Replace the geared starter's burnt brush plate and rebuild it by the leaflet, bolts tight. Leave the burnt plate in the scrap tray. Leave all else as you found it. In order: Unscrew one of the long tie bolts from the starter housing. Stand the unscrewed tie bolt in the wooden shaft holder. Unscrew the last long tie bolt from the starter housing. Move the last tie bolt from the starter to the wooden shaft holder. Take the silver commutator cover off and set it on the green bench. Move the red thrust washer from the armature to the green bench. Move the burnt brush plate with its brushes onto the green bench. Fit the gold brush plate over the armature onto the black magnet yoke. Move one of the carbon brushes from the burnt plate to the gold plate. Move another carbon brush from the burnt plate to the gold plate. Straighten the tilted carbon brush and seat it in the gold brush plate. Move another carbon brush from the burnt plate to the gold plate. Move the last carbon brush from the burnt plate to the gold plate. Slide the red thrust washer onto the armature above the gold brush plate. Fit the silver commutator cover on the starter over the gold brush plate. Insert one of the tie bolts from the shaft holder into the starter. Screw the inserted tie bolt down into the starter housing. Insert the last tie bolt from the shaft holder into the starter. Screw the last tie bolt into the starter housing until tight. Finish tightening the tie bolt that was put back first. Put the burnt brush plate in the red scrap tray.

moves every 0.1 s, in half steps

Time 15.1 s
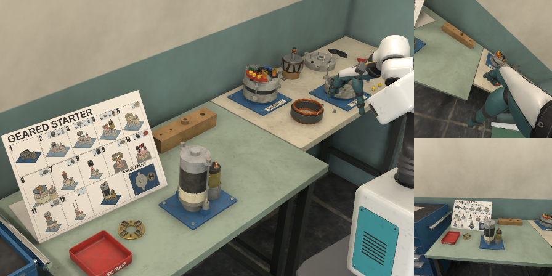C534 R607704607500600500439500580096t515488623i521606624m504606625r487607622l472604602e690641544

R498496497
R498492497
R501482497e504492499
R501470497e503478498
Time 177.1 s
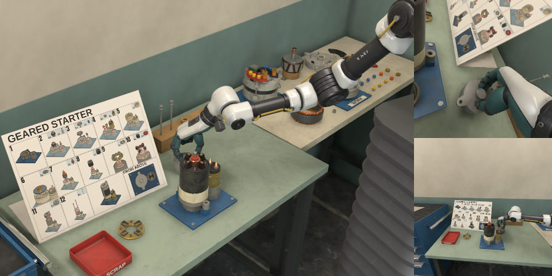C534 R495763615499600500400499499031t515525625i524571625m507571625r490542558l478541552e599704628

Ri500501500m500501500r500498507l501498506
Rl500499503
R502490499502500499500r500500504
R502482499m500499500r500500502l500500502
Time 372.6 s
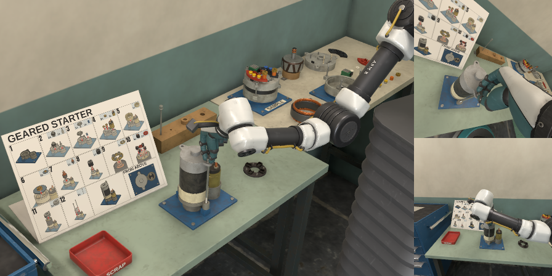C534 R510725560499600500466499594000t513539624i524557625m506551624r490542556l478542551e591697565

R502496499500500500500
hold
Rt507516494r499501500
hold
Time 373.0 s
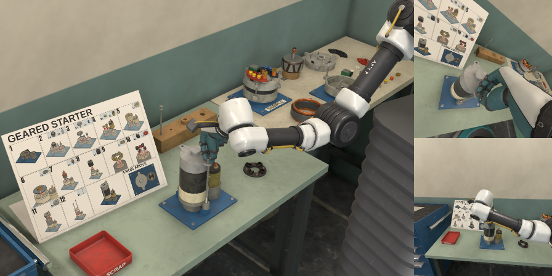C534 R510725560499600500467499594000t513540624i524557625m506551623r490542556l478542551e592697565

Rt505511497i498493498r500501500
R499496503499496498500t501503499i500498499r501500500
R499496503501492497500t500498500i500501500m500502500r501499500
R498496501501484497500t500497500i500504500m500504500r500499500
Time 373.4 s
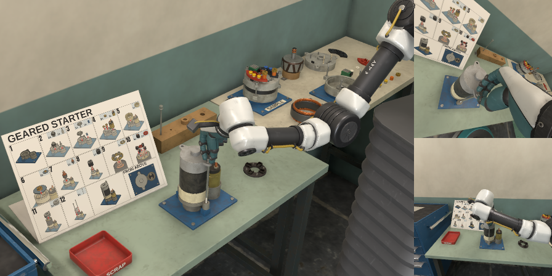C534 R510725560500600500464499593002t513537624i524558625m506550623r491542556l478542551e592697565

R498496501502476499500t500496500i500505500m500506501
R500496500500468500500m500506501
R500496500500452500500t501498499i500501500m500505501
R502498499499426498500i500499500
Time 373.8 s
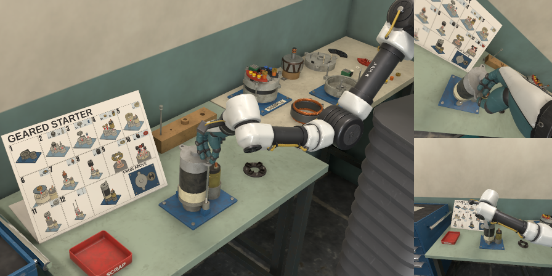C534 R509724561500600500440499580011t513533624i524562625m506556624r490542556l478542551e595701567

R506498501502404499500
R506496501500394500500t500501500
R504496499500392500500m500501500
R503496501500390500500t501500501m500503501r500499502l500499501
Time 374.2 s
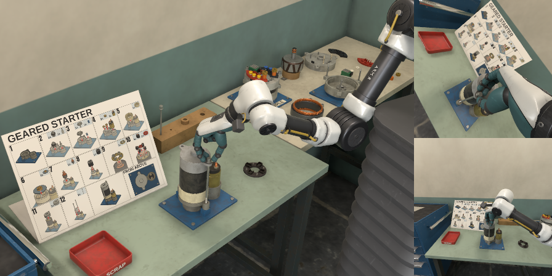C534 R510724561500600501402500518010t513534623i524561625m506557624r490542556l478542551e602709579

R503498501500392500500t501499501m500504501r500499506l501498505
R502498499500392500500i500501500r500499505l500499504
R502498499500392500500t501499500m501502501l500499503
R502496499499392498500r500500502l500499505
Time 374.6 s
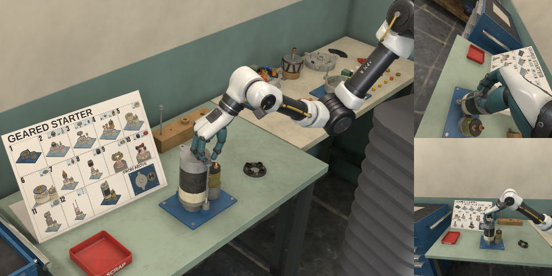C534 R510725561499600501417500445014t515533624i524562625m506561625r490541561l478540555e598709598

R502496499499390498500r500500502
R502496499499392498500m500501500
R500498500499392498500r500500502
R500496500501390497500r500500502
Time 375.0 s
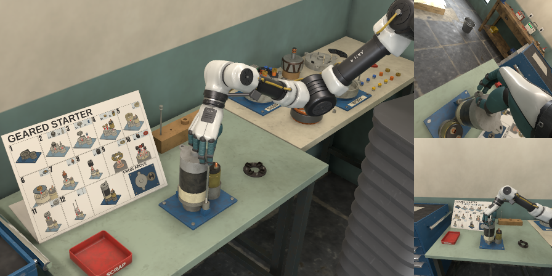C534 R510725561499600501478501403015t515532624i524562625m507562625r490541564l478539559e586701609

R500496500501394497500
R501494497499402498500r500500502
R502494496499420498500
R503494498499454498500
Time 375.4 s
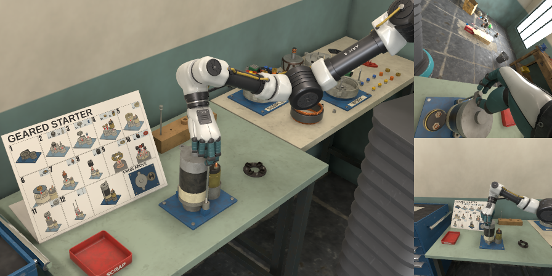C534 R509724561500600500538500408015t515532624i524562625m507562625r490541566l478539559e573690599

R506496501500482500500
hold
hold
R502496499500502500500t500501500i499498500m500498500
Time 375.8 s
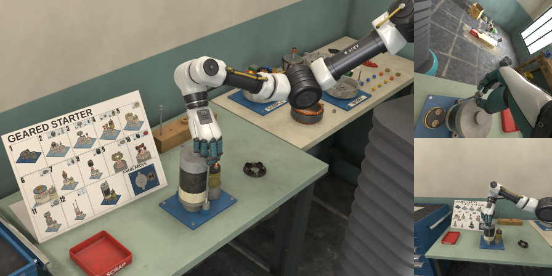C534 R509724561500600500542500409015t515532624i524562625m507562625r490541566l478539559e572689598

R501496497500504500500t500504500i499496500m500495500
R502496496500504500500i500496500
R504496499500506500500i500496500m500495500
R504496502500512500500i500496500m500495500
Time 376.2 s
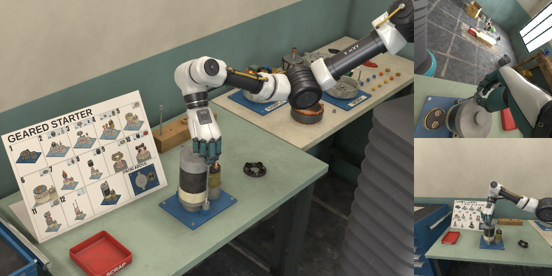C534 R509724561500600500538500408007t515535624i524558625m507557626r490541566l478539559e573689598

R504496502500520500500t500499500i500495500m500495500
R504496502500528500500t501502499i500499499m500498499
R504498502500542500500t501509497i499497498m499496497r500500498l501500499
R502498503503570501500t502516494i498495497m499493495r500500497l501500497
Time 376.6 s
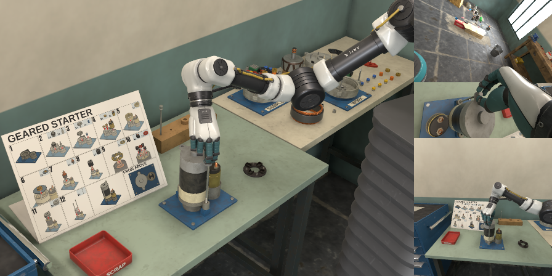C534 R509724561500600500515500401004t515537623i524557625m506555625r490541565l479539559e576692603

R504498502501596502500t502516495i498493498m499492496
R507496500498608501500t502510497m500494497r500500497
R506496498498614501500t502511497i498491497m500493497r499500497l501501497
R505496497500614500500t502511496m500492496
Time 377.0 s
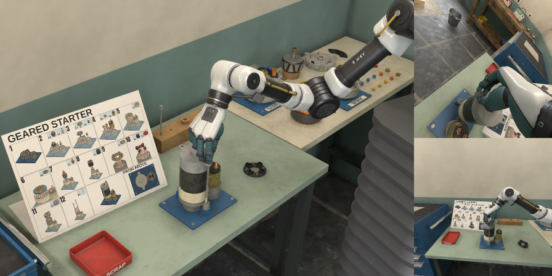C534 R510725561500600500443500418002t514539623i524557625m506555625r490540561l479540555e589703610

R505496497500612500500t502512496i498490496m499491496r500500497
R505496497500612500500r500501497l500500498
R504496495502612499500
R502496496502614499500
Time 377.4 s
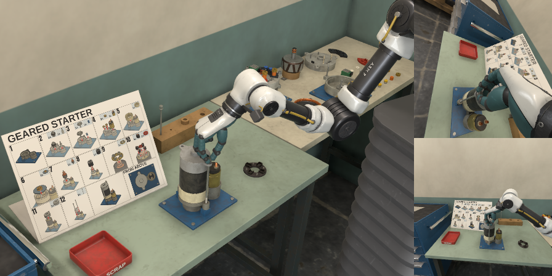C534 R510725561500600499402500483000t514539623i524556625m505552625r490541558l479540553e601710594

R502496496503614501500t503513496i497490497r500501498l500501498
R502496496503612501500
R502496496502612499500t503512496i498491497m501497498
R501496497502610499500t502510497i498492497m501498499r499501499l500501499
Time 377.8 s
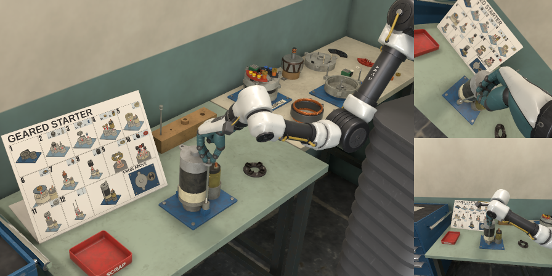C534 R510725560500600500418500558000t515539624i524556626m506552624r490542557l479541551e601707574

R501496497502608499500t502512496i498491497
R499496496501590502500t502514495i497490496m500497498
R501496497500570500500t502515494
R499496498500540500500t502516494i497489496m500496498
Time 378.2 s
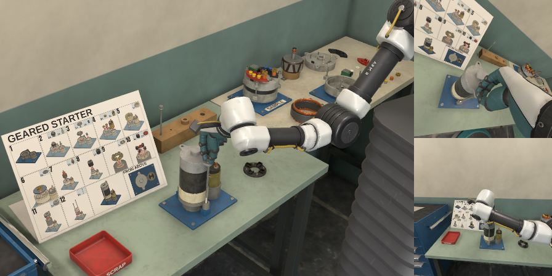C534 R510724560500600500464500593000t514539624i524556626m506552624r490543556l478542551e593698565

R500496500500516500500
hold
hold
R500496500499498498500t502512496i498491497m500497499
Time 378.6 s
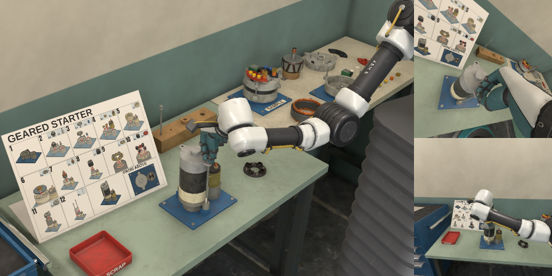C534 R510724560499600501467499594000t514539624i524556626m506552624r490543556l478542551e591697565

R500496500499494498500t501504499i499497499m500499500
R500496500500486500500t500499500i500501500m500501500
R501496502500478500500t500497500i500504500m500504500
R501498502500468500500t500496500i500505500m500506500
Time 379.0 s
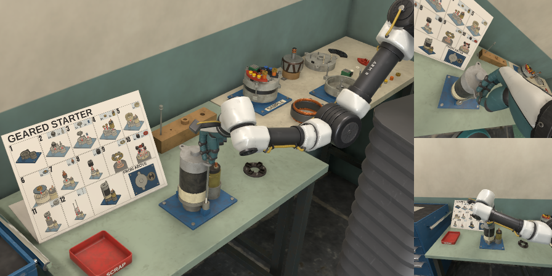C534 R510724560500600501457499590005t514536624i524558626m506554624r490543556l478542551e592698565

R501498502499456498500t500494500i500506500m500509501r500499502l500499504
R503498501499430498500t501495500i499504500m500510501r500498506l500499503
R503498501500402500500t501498500i499501500m500506501r500499504l501498506
R504498499500386500500m500502500r500499503l500500503
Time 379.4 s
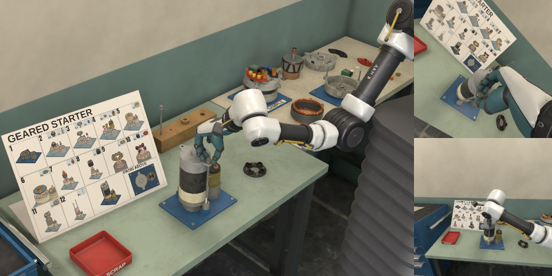C534 R510725561500600500416500555017t515531624i524562626m506563625r490541561l478540555e599705571

R504496499500382500500t500501500m500499500r500500502l500500503
R503496501500382500500l500500502
R501496502498384501500r500500502
R502496499498386501500r500500502
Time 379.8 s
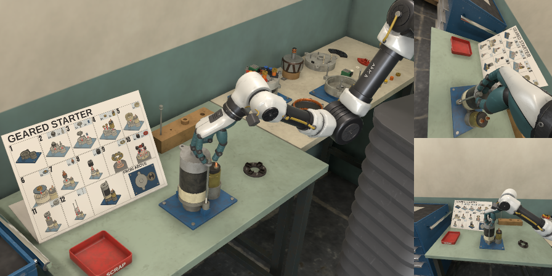C534 R510724561500600501403500476016t515532624i523562626m506562625r490541563l478540558e601710589

R502496499500388500500r500500502l501500501
R502498499499388498500r500500502
R502496499499388498500
R502496499499386498500r500500501l500499501
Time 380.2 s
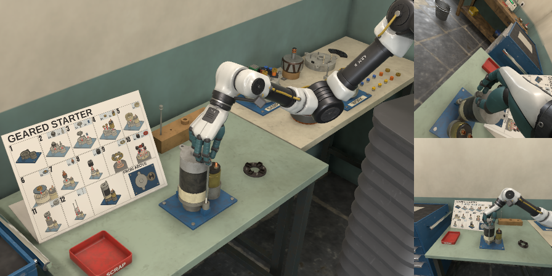C534 R510725561499600502448501415016t515532624i523562626m506562625r490541565l479540559e591705607

R502496499499386498500
R502496499498390497500
R501494497498402497500
R501494497499432498500
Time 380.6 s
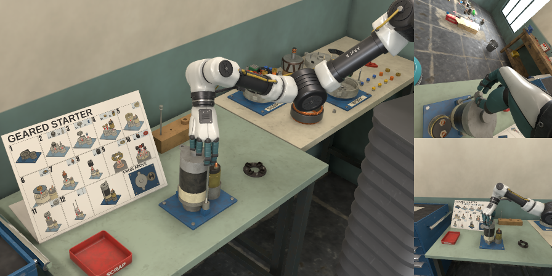C534 R509725561500600500517500401016t515532624i523562626m506562625r490541565l478539560e578694605

hold
R506496501500494500500
hold
hold
